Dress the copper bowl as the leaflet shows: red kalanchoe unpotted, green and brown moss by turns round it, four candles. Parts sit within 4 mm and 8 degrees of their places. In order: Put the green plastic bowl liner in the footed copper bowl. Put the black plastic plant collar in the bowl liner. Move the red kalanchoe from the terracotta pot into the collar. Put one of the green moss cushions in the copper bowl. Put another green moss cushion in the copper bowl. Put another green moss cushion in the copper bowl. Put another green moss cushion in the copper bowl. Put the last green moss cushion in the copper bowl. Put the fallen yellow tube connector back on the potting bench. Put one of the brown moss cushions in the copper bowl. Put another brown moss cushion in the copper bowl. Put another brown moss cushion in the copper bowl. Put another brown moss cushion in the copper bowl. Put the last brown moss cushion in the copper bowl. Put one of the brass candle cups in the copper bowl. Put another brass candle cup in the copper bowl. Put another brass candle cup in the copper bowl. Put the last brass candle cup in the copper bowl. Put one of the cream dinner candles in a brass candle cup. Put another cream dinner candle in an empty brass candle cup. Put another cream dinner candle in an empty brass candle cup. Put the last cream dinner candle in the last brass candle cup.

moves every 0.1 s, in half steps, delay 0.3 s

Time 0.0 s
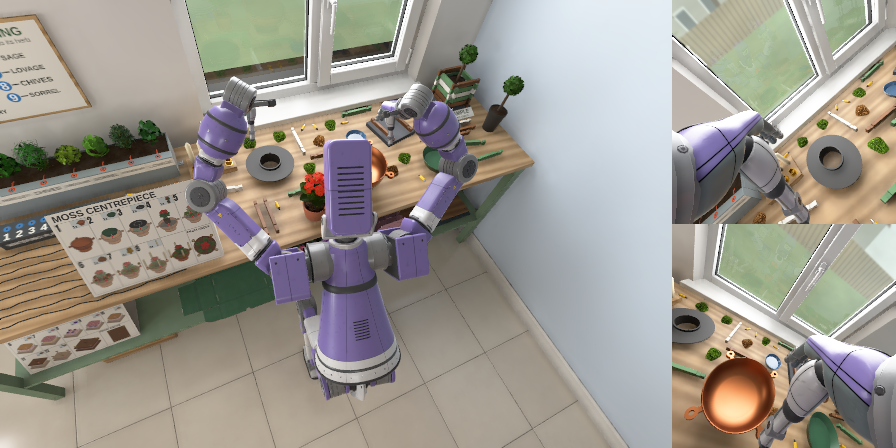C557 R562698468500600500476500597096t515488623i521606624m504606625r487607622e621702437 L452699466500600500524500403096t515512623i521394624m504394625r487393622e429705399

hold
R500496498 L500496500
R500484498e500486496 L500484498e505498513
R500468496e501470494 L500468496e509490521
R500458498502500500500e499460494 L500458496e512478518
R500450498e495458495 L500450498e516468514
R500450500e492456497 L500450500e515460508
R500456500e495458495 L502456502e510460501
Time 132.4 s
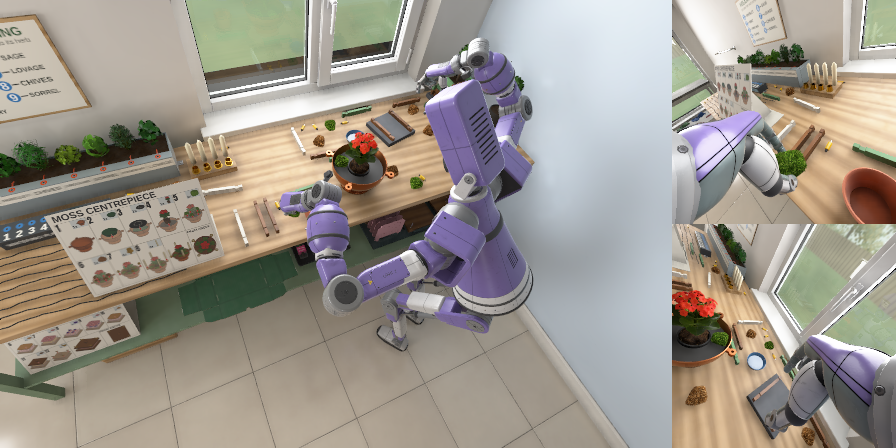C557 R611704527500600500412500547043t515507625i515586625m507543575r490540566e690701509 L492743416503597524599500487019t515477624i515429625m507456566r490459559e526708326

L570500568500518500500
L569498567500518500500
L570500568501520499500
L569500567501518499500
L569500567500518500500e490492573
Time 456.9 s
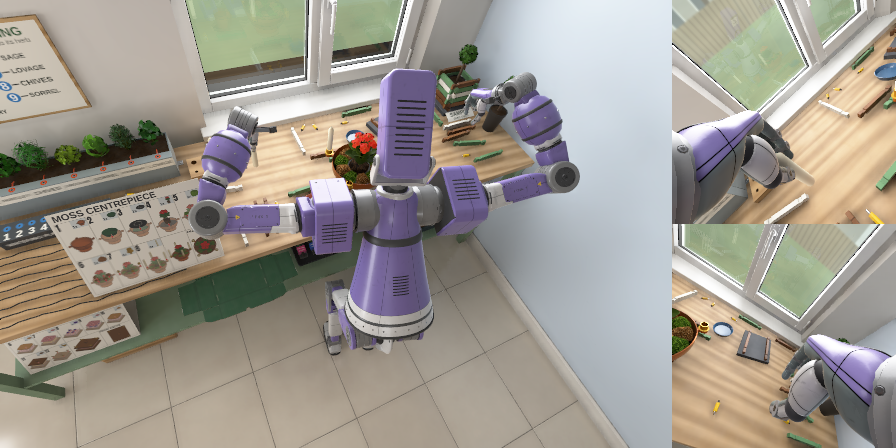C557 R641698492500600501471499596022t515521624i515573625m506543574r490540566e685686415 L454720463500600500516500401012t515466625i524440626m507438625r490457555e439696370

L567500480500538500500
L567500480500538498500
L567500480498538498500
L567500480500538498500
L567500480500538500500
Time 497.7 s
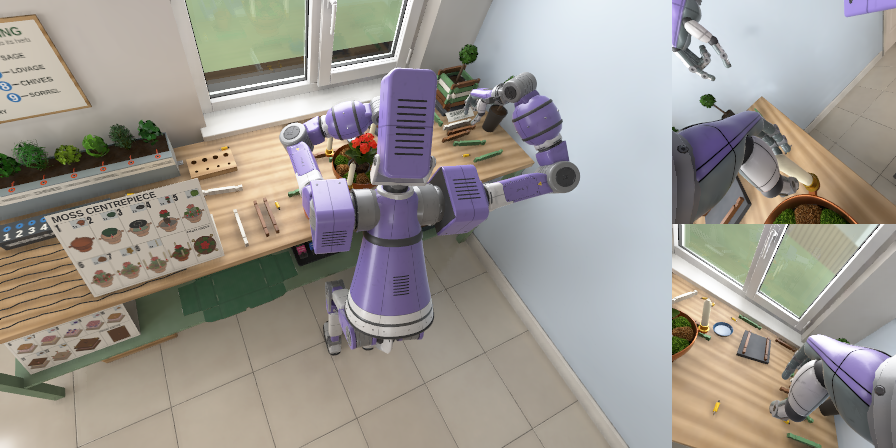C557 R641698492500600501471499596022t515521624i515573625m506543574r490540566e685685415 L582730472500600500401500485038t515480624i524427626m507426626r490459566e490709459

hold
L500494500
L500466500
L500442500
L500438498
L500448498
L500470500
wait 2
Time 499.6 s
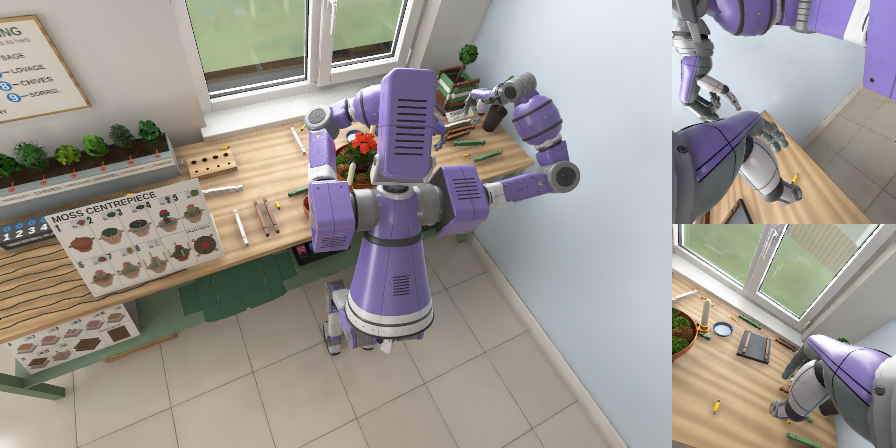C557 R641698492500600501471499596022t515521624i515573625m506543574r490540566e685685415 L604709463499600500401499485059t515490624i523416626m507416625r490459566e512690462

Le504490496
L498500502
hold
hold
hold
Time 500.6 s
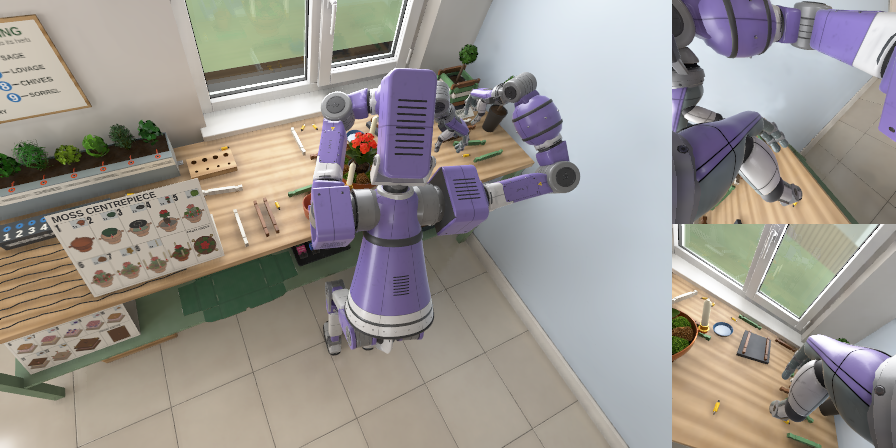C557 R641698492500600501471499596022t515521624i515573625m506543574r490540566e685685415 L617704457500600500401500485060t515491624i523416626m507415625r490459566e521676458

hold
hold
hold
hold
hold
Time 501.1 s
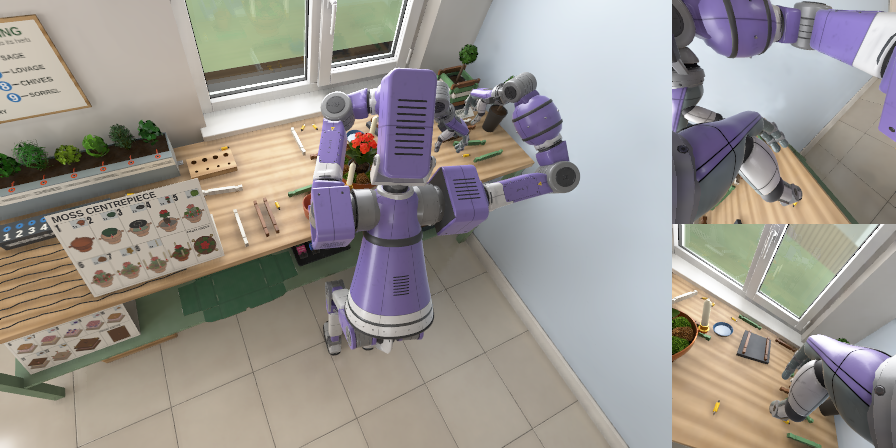C557 R641698492500600501471499596022t515521624i515573625m506543574r490540566e685685415 L617704457500600500401500485060t515491624i523416626m507415625r490459566e521676458

done
